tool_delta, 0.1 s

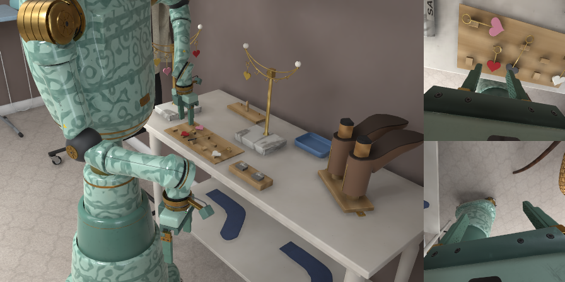R -69 781 872, 0 100 0, -33 0 -94, 110. L -84 798 1604, 5 100 5, 64 1 -77, 49. Base. Camera 881, 1 49 87, 100 -2 0

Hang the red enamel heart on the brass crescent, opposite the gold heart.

R500500500 L495498511500493500500 B500500500
